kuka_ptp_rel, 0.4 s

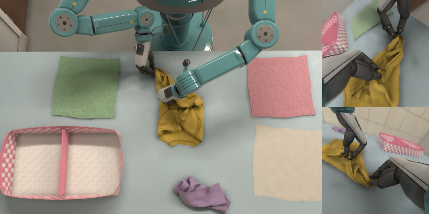R joints 83 37 -116 138 11 -95 148, 406 -112 806, 22 34 -91, 87 -49 4, 0, tips 14 40 125, 21 50 126, 4 48 125. L joints 85 8 -89 70 83 -66 -15, 515 -24 805, -10 30 -95, -21 93 31, 0, tips 15 -39 126, 21 -53 126, 2 -49 126. Torso joints 241. Base. Camera 856 -67 2042, -23 -1 -97, -1 100 0

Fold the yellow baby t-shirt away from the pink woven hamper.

L: PTP_REL {A1 0.53, A2 2.44, A3 0.75, A4 3.87, A5 0.02, A6 -0.19, A7 1.81}
